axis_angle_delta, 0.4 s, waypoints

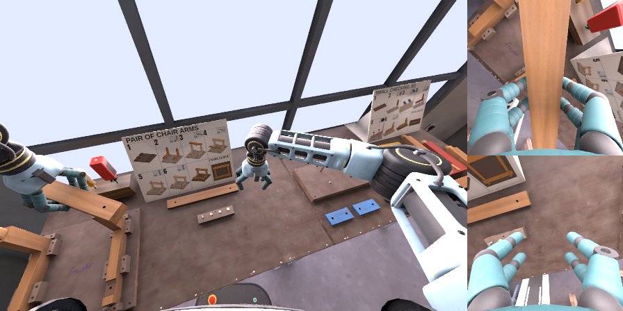R 464 -67 172, 0 0 -100, 2 -100 0, 64, tips 19 -40 131, 19 40 131, -19 41 131, -19 -40 131. L 342 437 304, 0 -1 -100, 95 -30 1, 38, tips 19 26 130, 19 -28 131, -19 -27 131, -19 26 131. Base. Head 0 49. Camera 132 2 707, 66 0 -75, 0 -100 0

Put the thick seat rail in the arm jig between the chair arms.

right position: 0.0 0.0 0.0; gripper: 6.5; index: 0.0 0.0 0.0; middle: 0.0 0.1 0.0; ring: 0.0 0.0 0.0
left position: -3.0 11.3 -4.3; rotation: 0.00 0.02 1.00 33.1; gripper: 2.3; thumb: 0.0 -3.2 -1.5; index: 0.0 4.8 -2.9; middle: 0.0 4.8 -3.0; ring: 0.0 -4.7 -2.9
base: 0.0 0.0 0.0
head: 0.2 0.0
